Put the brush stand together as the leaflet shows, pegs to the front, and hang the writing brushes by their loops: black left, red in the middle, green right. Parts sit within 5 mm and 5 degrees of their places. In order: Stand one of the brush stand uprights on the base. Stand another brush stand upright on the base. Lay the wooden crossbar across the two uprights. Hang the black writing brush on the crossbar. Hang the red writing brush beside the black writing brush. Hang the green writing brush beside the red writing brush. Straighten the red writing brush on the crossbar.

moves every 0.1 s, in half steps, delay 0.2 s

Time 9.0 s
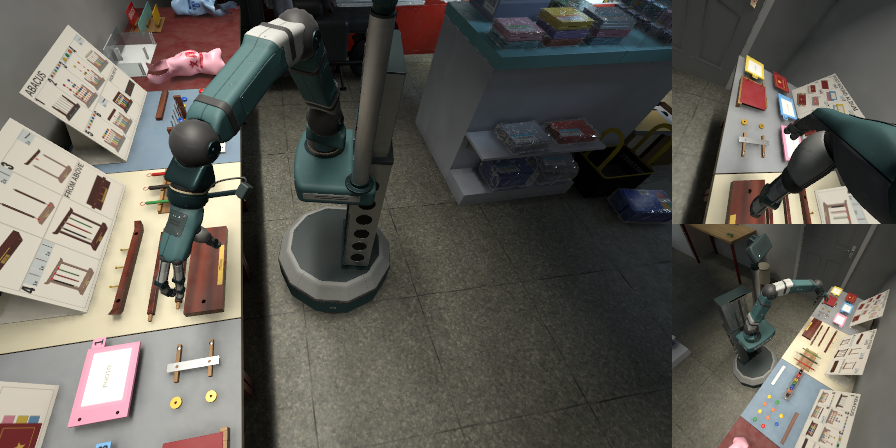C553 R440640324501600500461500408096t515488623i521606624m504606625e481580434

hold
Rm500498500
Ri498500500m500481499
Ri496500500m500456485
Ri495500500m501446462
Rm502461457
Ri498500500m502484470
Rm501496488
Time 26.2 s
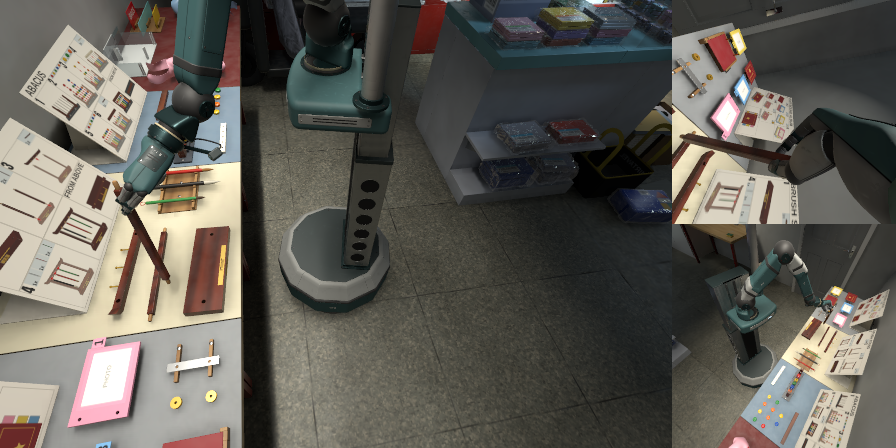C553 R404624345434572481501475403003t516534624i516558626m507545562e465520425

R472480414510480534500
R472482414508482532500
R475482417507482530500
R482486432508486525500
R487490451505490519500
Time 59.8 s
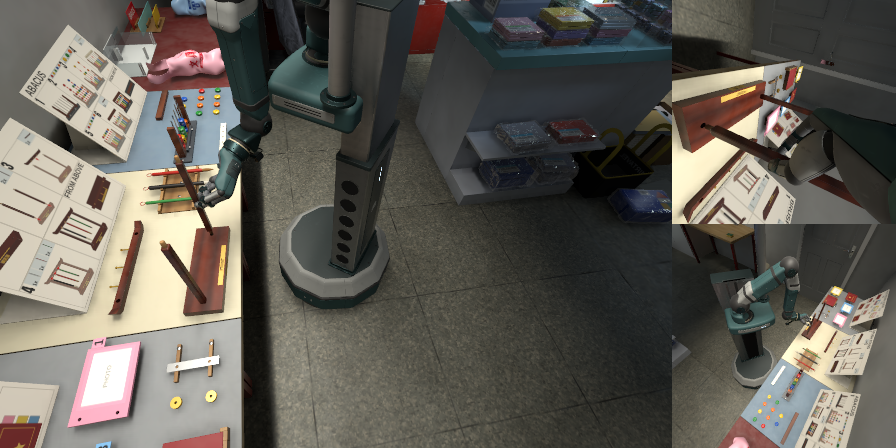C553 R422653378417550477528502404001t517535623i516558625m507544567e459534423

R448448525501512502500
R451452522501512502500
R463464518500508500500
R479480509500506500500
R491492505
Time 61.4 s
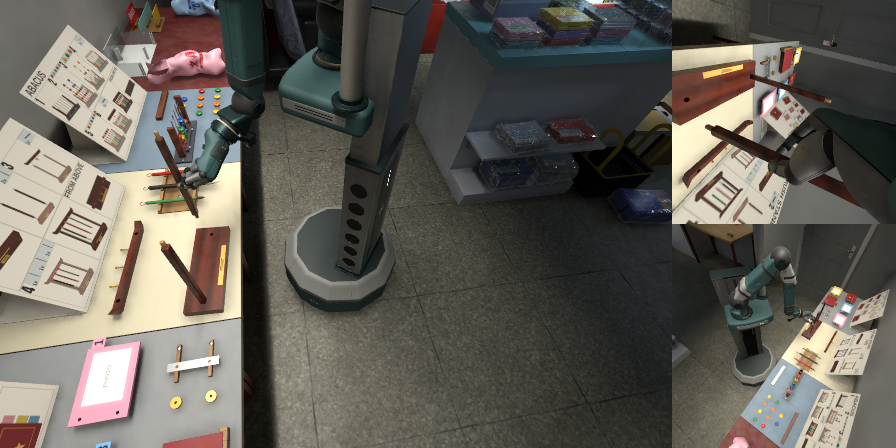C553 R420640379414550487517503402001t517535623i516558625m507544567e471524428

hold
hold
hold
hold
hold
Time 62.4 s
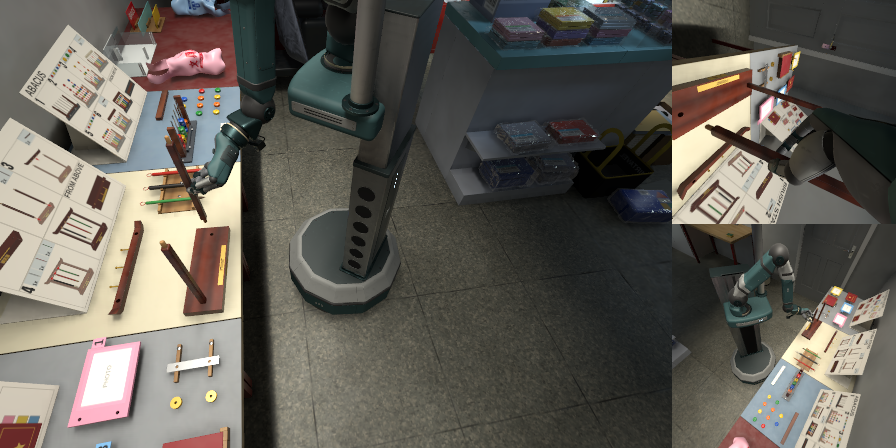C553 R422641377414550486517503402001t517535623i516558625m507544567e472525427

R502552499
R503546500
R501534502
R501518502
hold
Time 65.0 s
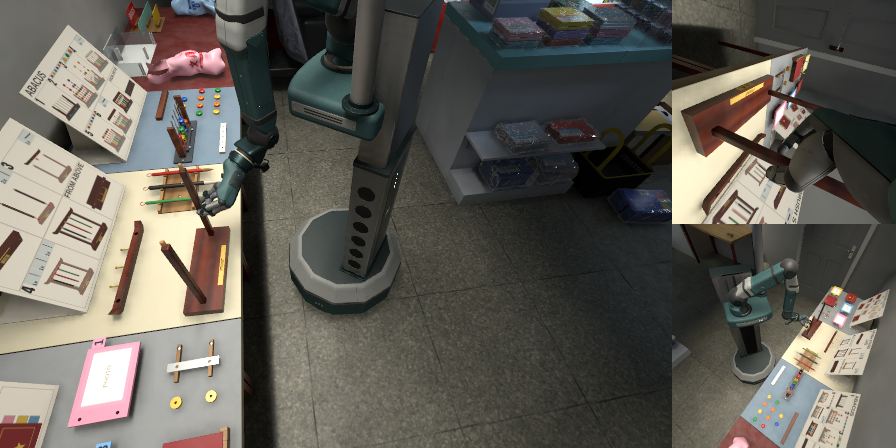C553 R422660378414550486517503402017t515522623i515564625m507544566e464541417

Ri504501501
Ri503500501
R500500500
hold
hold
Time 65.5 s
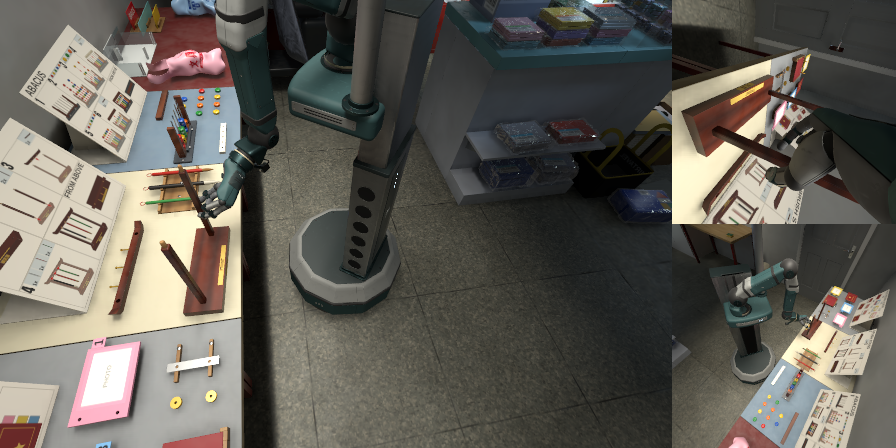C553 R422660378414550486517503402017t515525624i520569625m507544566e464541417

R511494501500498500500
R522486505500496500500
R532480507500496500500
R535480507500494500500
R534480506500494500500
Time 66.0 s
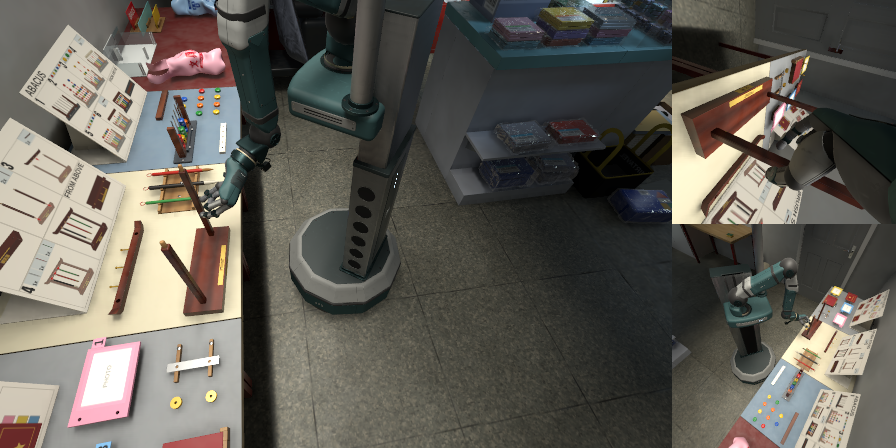C553 R425658378415550485519503402016t515525624i521569625m507544566e466538417

R528484505
R517490504500498500500
hold
R502500499
hold
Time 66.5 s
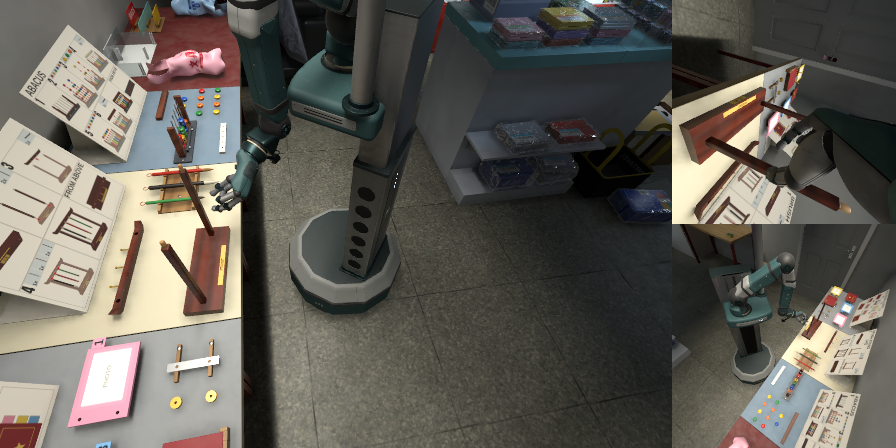C553 R432654379415550482522503403016t515525624i521569625m507544566e469535418

R500500500500500500500
hold
R500486503t500501500i495503500m499500508
R500462503499502498500t500506499i495498499m499500507
R497432503496504495500t500501500i496499500m500500506
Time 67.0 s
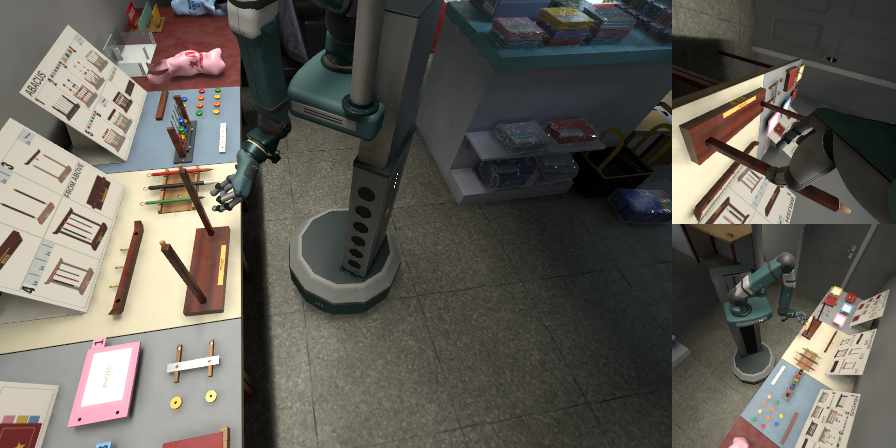C553 R432653379415550482522503403016t515525624i519569626m506543568e469534418

R494406505496506493500t500505499i499495499m500500501
R492390506496506493500t500497500i499500500m500500501
R494384508496506493500
R494384508496508493500
R491384508496508493500
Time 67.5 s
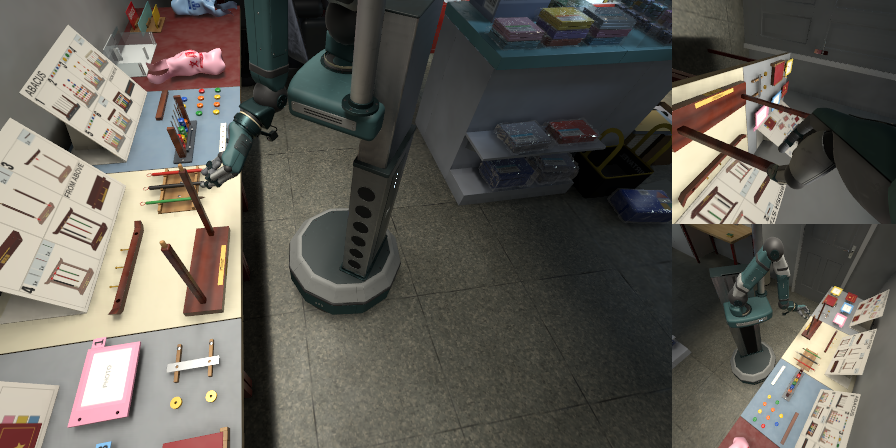C553 R431630380417554484518499402014t515527624i515568625m506543574e482514436

R489384506495508491500
R489382506495508491500
R484390503494512487500
R476406496489516481500
R468438490487520475500
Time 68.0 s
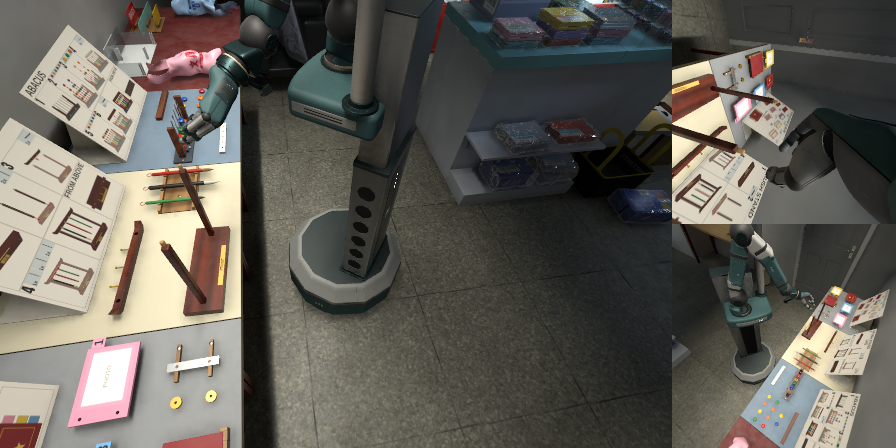C553 R429601382421560488511493401016t515525624i515568625m506543574e501502462

R462476485484522472500
R459512482484524472500
R459538482483524473500
R461552481483524473500
R461558481483524473500
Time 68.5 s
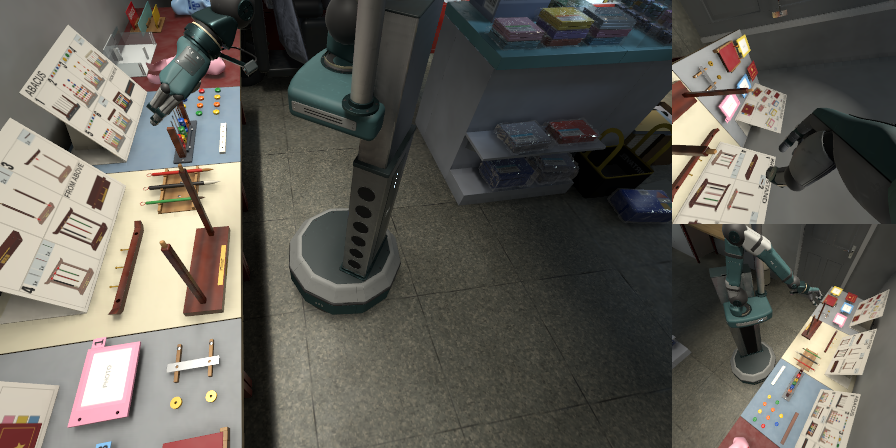C553 R420597379436576492488480403016t515525624i515568625m506543574e499502461

R459560482482524476500
R458560481482524476500
R459560482482524476500
R459558482482524476500
R459558482482524476500
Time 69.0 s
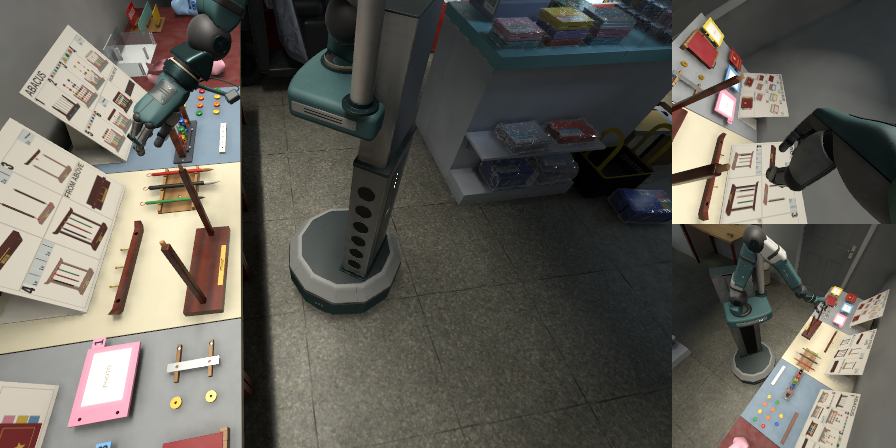C553 R410613373454588491462471412016t515525624i515568625m506543574e484508447

R459560482482524476500
R459560485482526476500
R457560486482526476500
R457560486481526477500
R459560485481526477500
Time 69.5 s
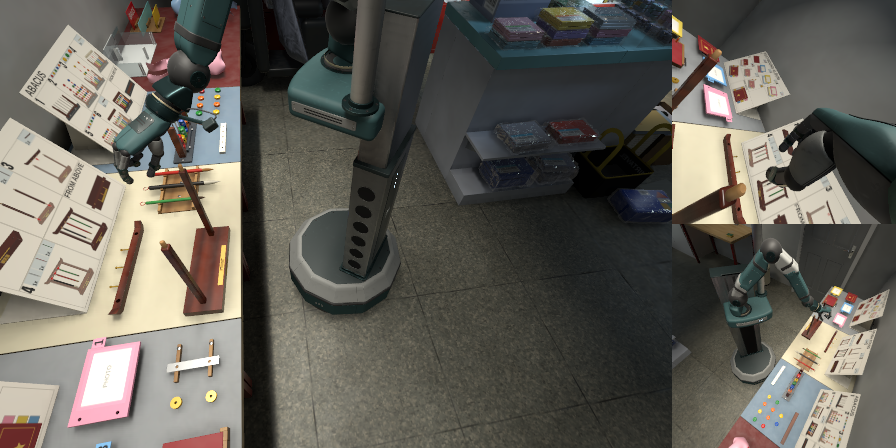C553 R400629369472595485437470428016t515525624i515568625m506543574e471519438

R457560486481526477500
R456560487482526478500
R457562489482526478500
R459562488481526477500
R457562489481528477500
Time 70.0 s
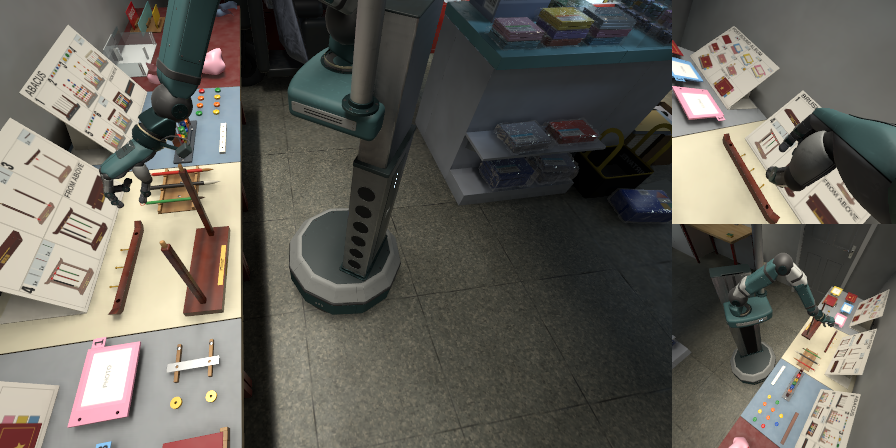C553 R390645364487596474417476450016t515525624i515568625m506543574e459532430

R455560490482528478500
R455562490482528478500
R457562489482528478500
R457562492482528481500
R458560493482526481500
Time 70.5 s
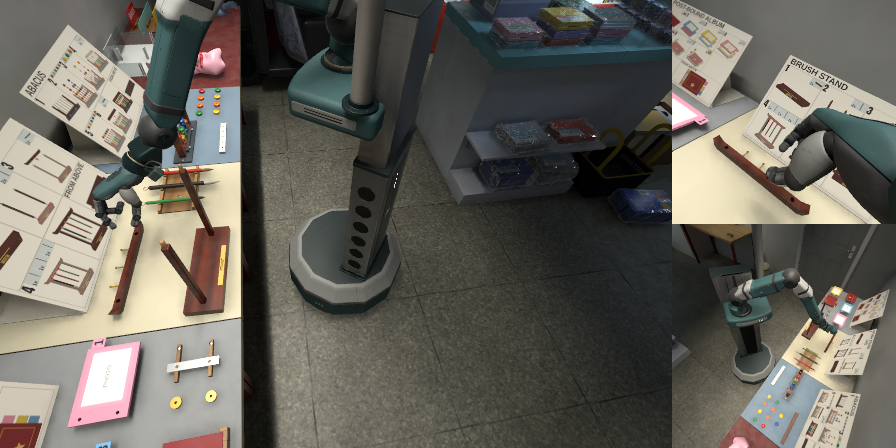C553 R379661360499592461404488475016t515525624i515568625m506543574e450548426

R462552495484524484500
R471540496488518486500
R480526498492512491500
hold
hold
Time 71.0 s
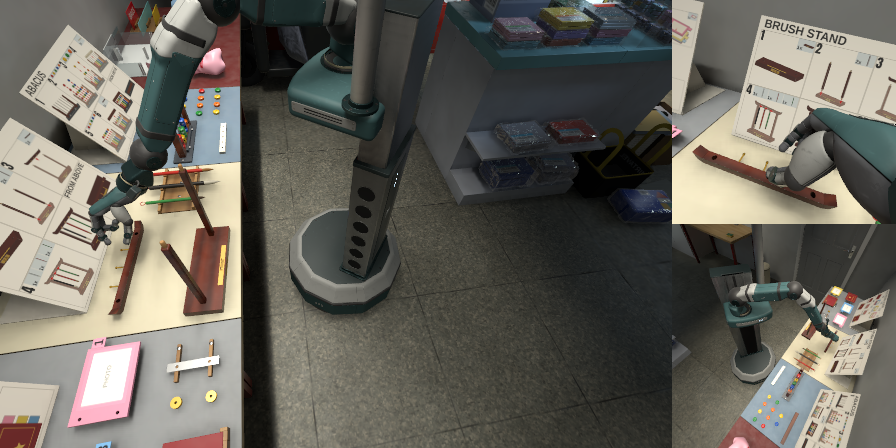C553 R371672358503587450400500494016t515525624i515568625m506543574e444562424

hold
hold
R500518500
R502538499
R500552497
R500554497
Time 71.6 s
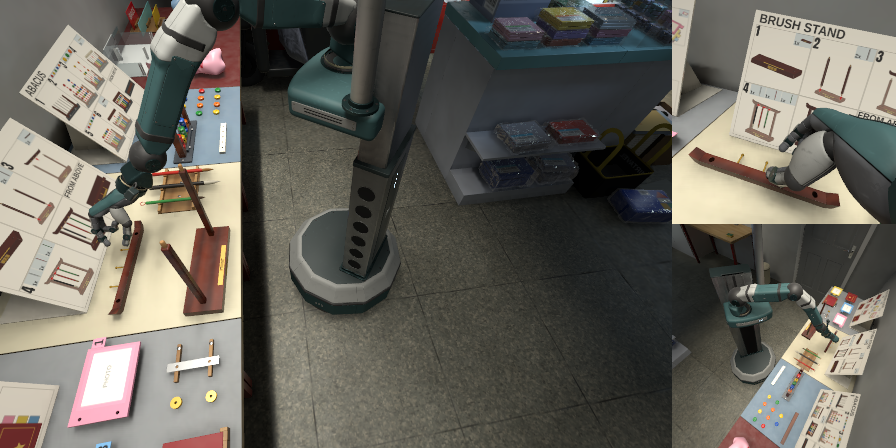C553 R371675358503586450400500495016t515525624i515568625m506543574e444565423

R500552497
R502546496
R501538494
R501532494
R500518497
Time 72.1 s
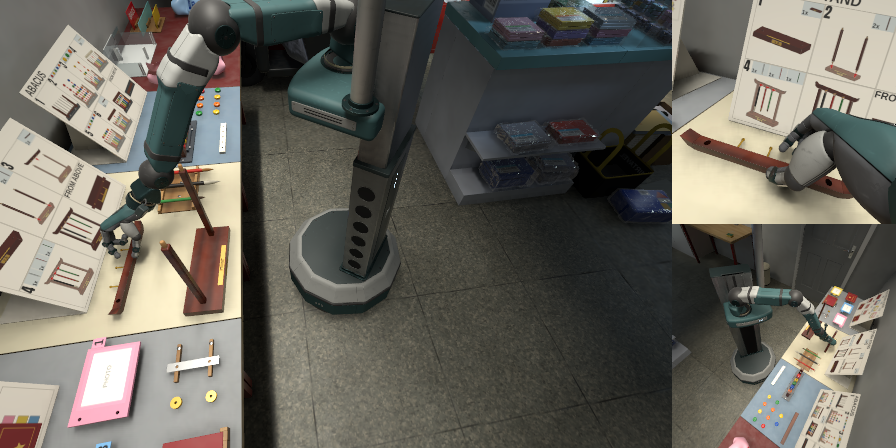C553 R371688357503586450400500494016t515525624i515568625m506543574e442577422

hold
hold
hold
Rt500504500i500496500
hold
R500500500i500496500
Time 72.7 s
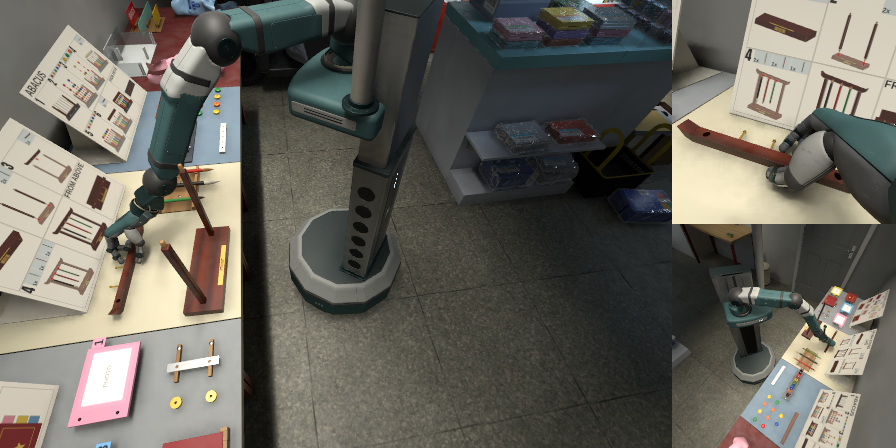C553 R371691356503586449400500494016t515525624i515568625m506543574e442579421

Rt500503500i500496500
Rt500503500i500496500
Rt500503500i500496500
Rt500503500i501496500
Rt500499500i500499500
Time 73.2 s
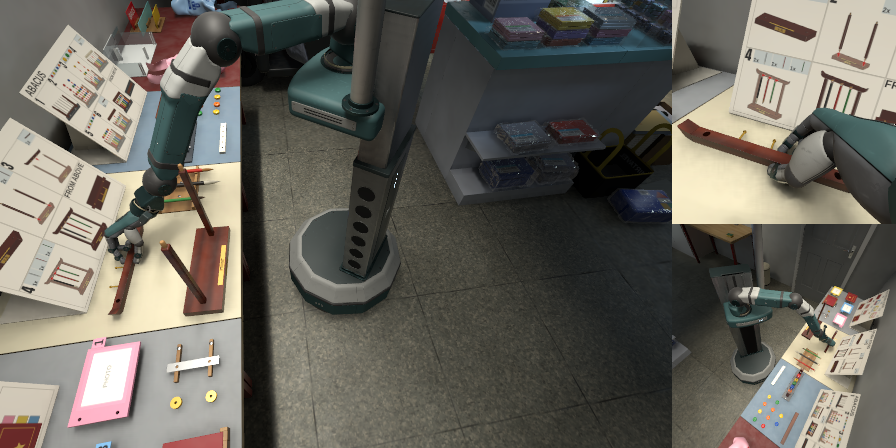C553 R371691356503586449400500494007t515530624i515562625m506543574e442579421

Rt501510497i502490496m500500498
Rt502520493i503480492m500500497
Rt503527489i505475488m500500497
Rm500500497
Rm500500497
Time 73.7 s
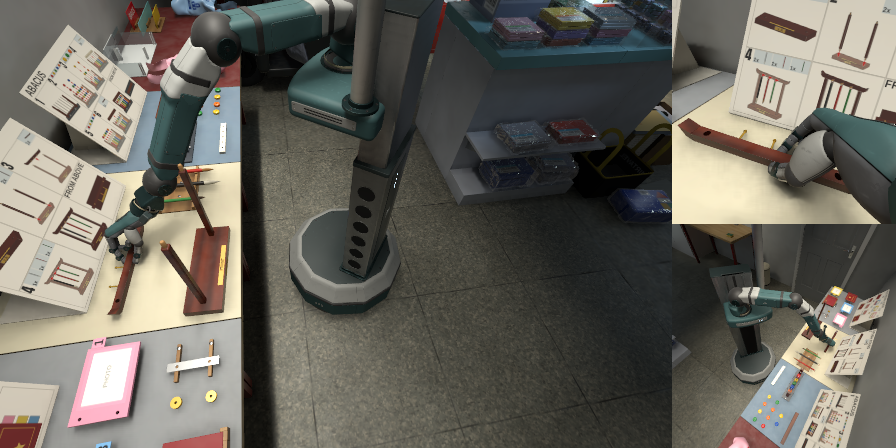C553 R371691356503586449400500494004t515532624i516559625m506544572e442579421

Rm500500497
Rm500500497
Rt504525490
Rm500500498
hold
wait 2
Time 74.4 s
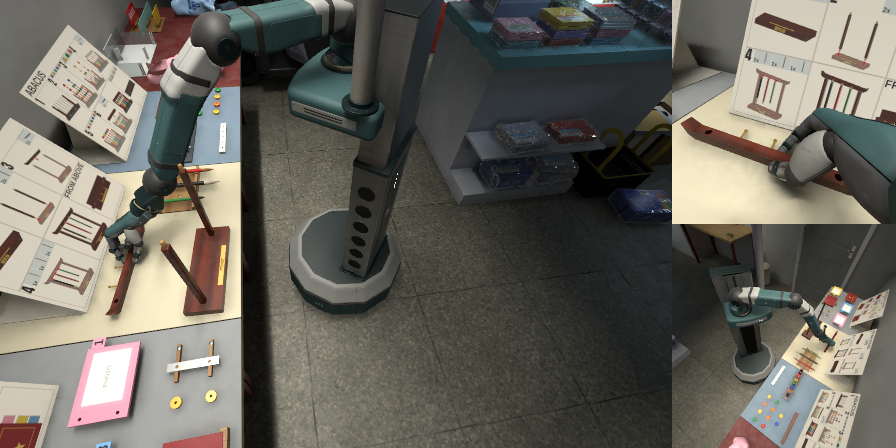C553 R371691356503586449400500494004t516532624i516559625m506544567e442579421

hold
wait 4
R500476500501498502500
R501450502
R505426503508492501500
R510416509516486500500
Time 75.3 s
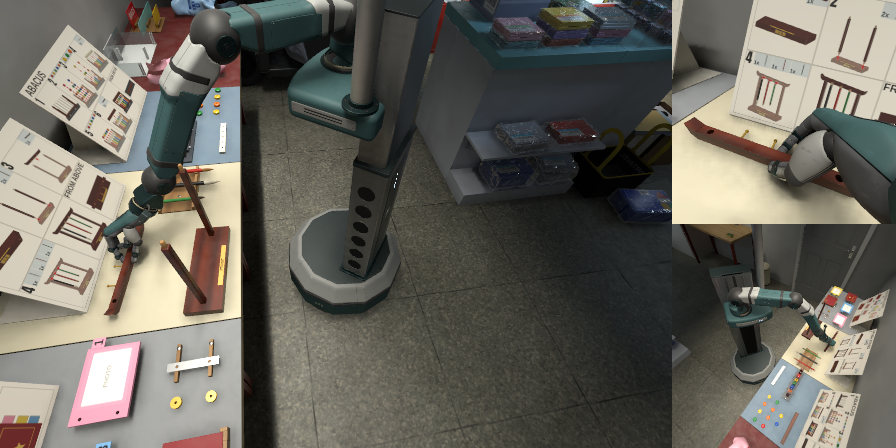C553 R371687356503586450400500494004t516532624i516559624m506544566e443575422

R515410511523480499500
R517410512527476498500
R519412510530474498500
R519412513530472498500
R519412513527470498500
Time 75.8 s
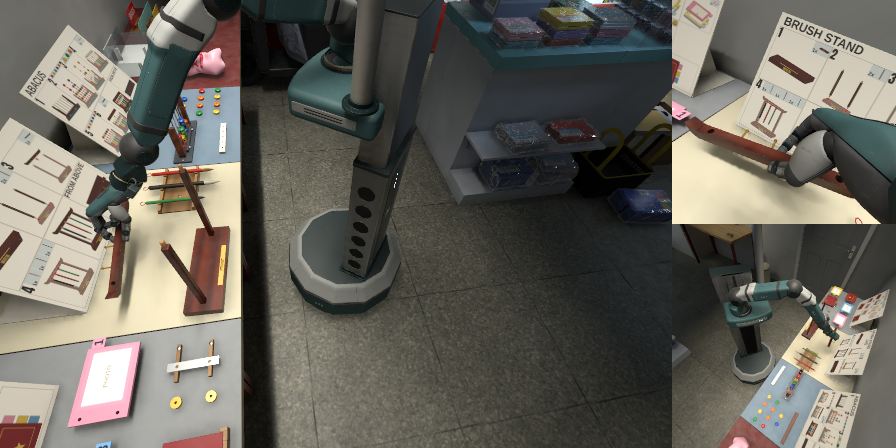C553 R375665360510594469403502477004t517532624i516559624m506544566e447554425

R520412512527470498500
R520412512526470497500
R517412512527470495500
R519414513525470495500
R520414512525468495500
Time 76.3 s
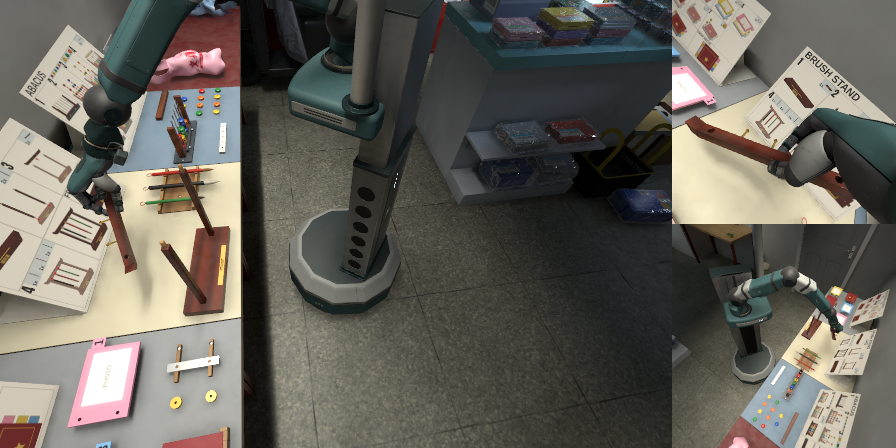C553 R379643364516599495412512455004t517532624i516559624m506544566e453540429

R520414512525468495500
R519414513523468494500
R519414513523468494500
R519416513522466492500
R519416513520466493500
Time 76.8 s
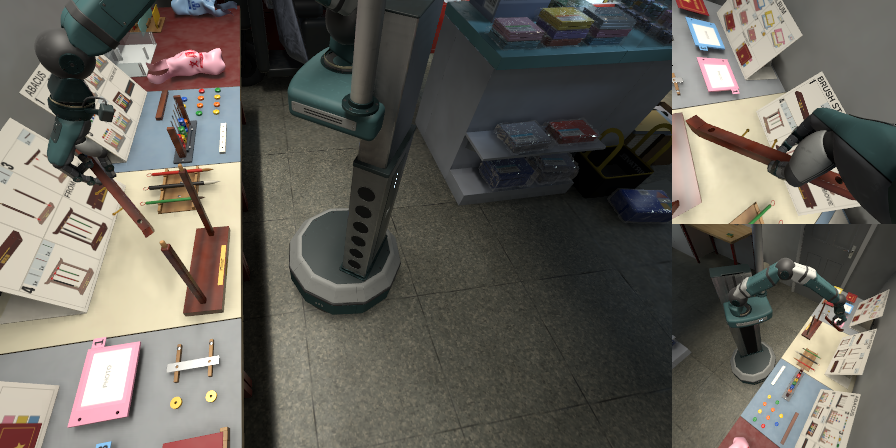C553 R384622369518597519428526436004t517532624i516559624m506544566e458532432

R519416513519466492500
R521416513519466492500
R521418513518466490500
R520418515518466490500
R519418513517464489500
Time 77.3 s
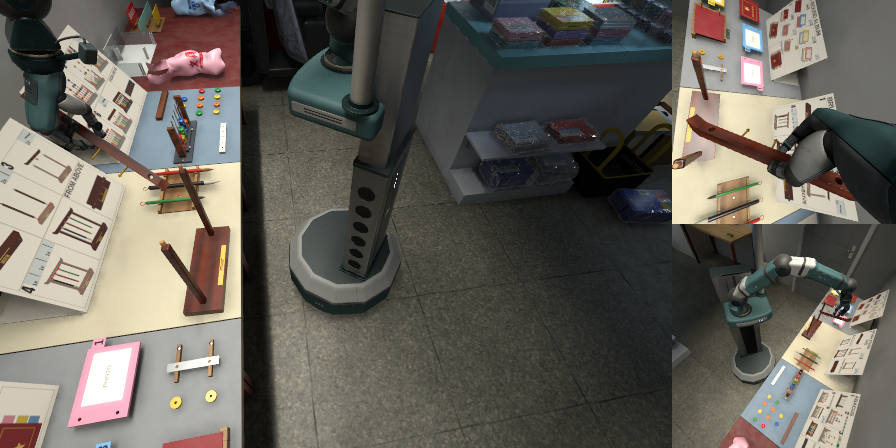C553 R389600373514591540451541423004t517532624i516559624m506544566e461529432

R520420515517464489500
R520424515517464489500
R521436516515466487500
R521448516515466487500
R520464517513464487500
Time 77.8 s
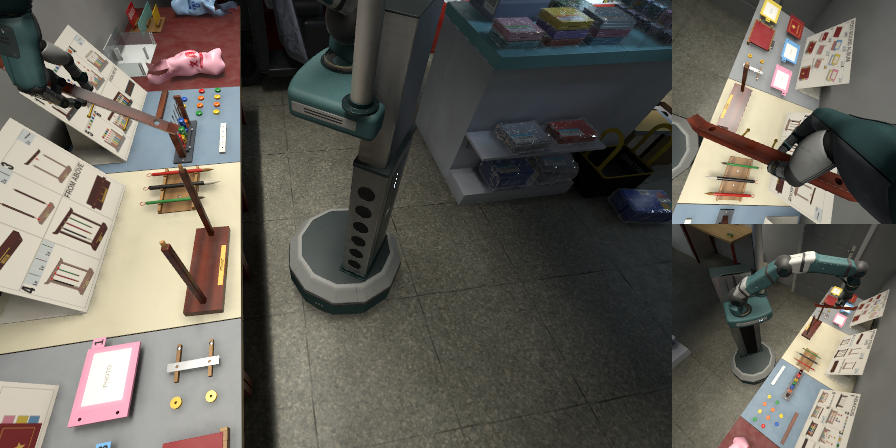C553 R394580377507583555480555419004t517532624i516559624m506544566e460532430

R521474516513464487500
R521488516511466485500
R521498516511466485500
R521508516510466484500
R521514516510466484500
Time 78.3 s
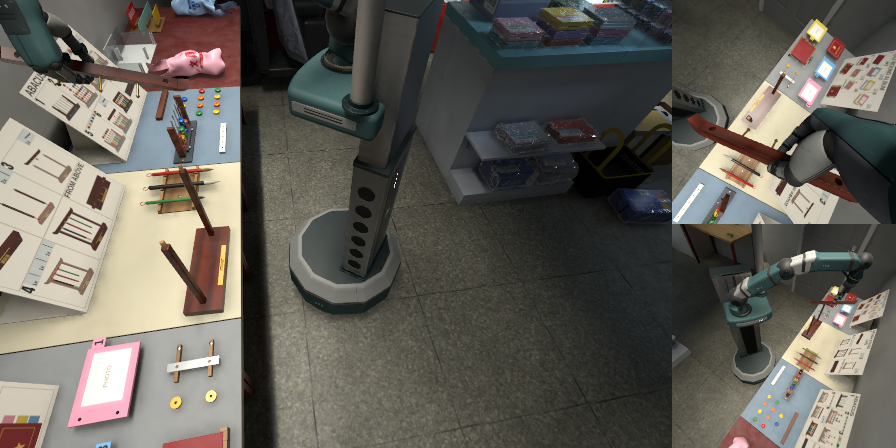C553 R399575381498577564512563424004t517532624i516559624m506544566e459535428

R520520517509466482500
R520524517509466482500
R521526519506466482500
R523526518506466482500
R521526519505466481500
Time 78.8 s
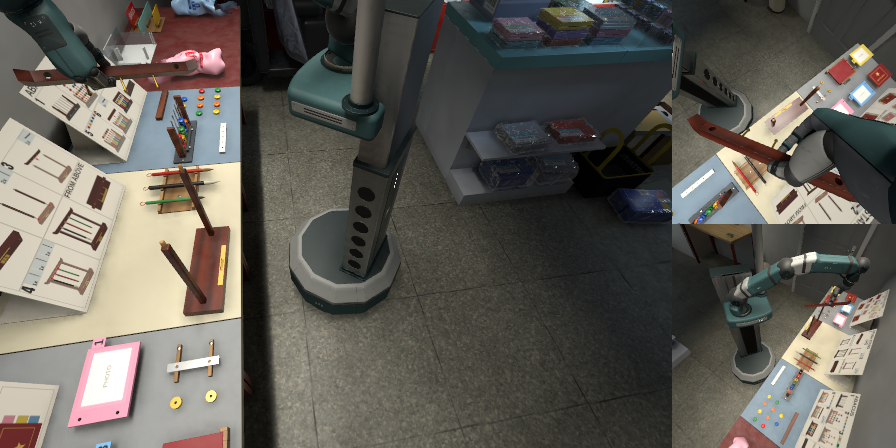C553 R404580386489573567543564437004t517532624i516559624m506544566e460534427

R520528517505468481500
R520526517505468481500
R520526517503468479500
R520526517502468477500
R518526519502468477500
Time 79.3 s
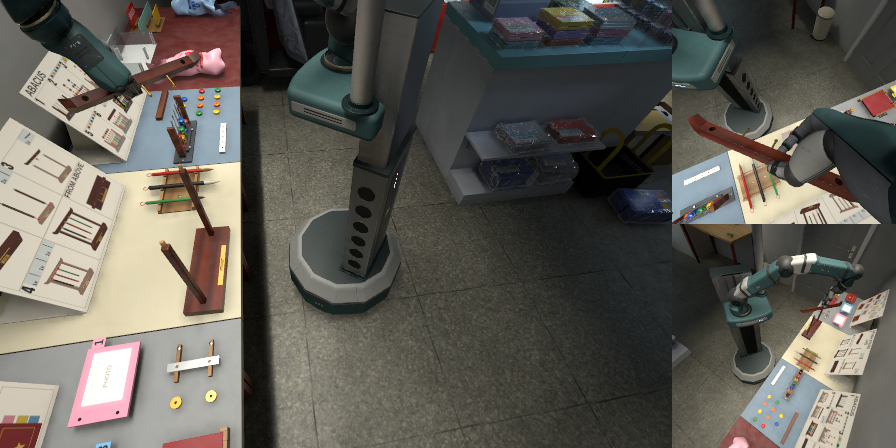C553 R409587390482574565570556456004t517532624i516559624m506544566e461533427

R519526520502470477500
R519526520501470476500
R521526519501470476500
R520526517500470474500
R518524519500472474500
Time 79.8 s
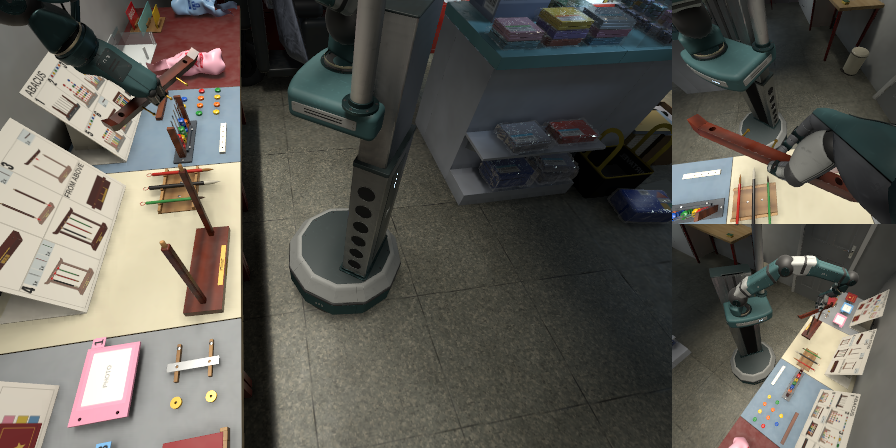C553 R414594395480577560589540479004t517532624i516559624m506544566e462532427

R518526522498472473500
R518526522498472473500
R518526519497474471500
R517524517495476473500
R517524517497478474500
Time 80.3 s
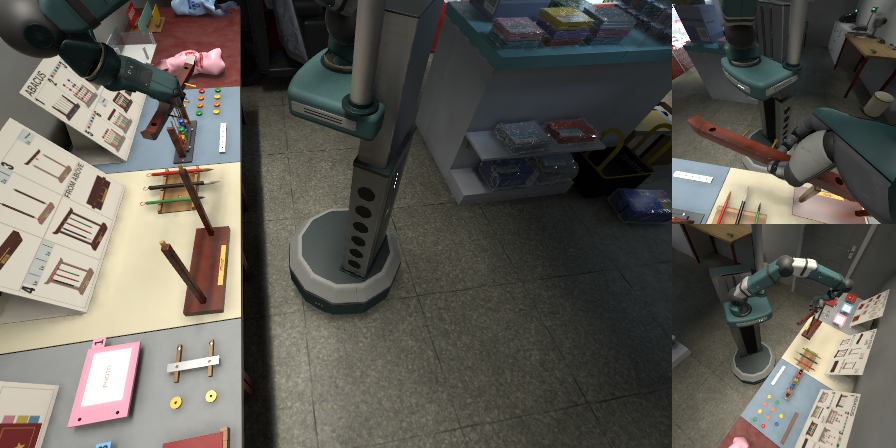C553 R419601399485583554599517502004t517532624i516559624m506544566e461533427

R514520514498482478500
R510514509497488484500
R505506506498494491500
hold
hold
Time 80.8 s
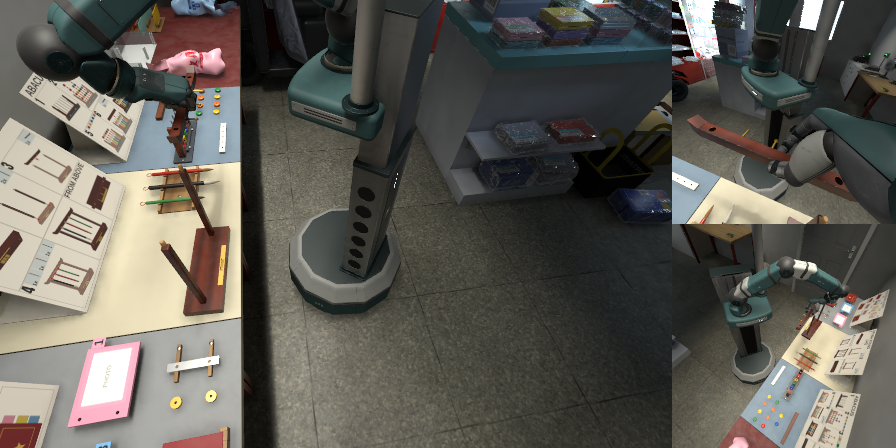C553 R422606402491586550599501516004t517532624i516559624m506544566e460534426

R500500500500500500500
hold
B495500504
B485500509
B473500516
B462499523
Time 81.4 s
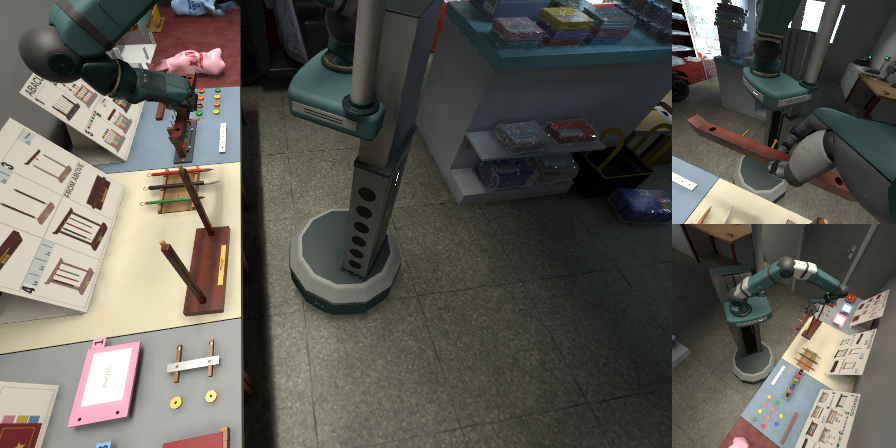C553 R424606401491586550599500517004t517532624i516559624m506544566e463534425

R506498495 B453499530
R505498496 B445498534
B438498538
B433497541
B430497542
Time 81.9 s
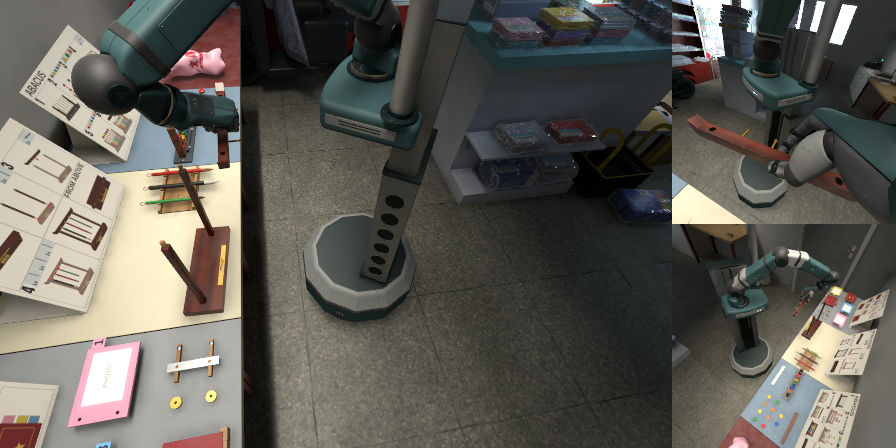C553 R455606380486586549596500527004t517532624i516559624m506544566e491534409

B428497543
B429497542
B432497541
B436498538
B441498534
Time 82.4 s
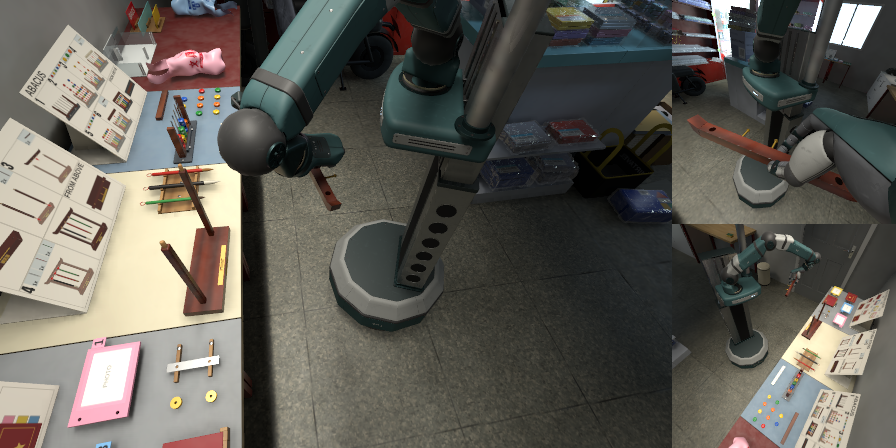C553 R503606358478586546591501542004t517532624i516559624m506544566e533534392

B449498531
B459499526
B469499518
R493500504 B479499511
B491500506
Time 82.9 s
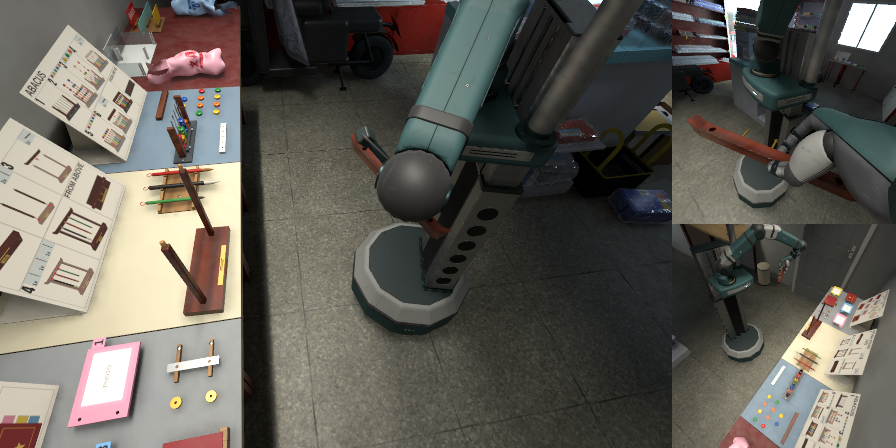C553 R537606347474586543586501551004t517532624i516559624m506544566e563534384

B503500505
B515500514
B526500526
R500500500 B537501538
B547502547
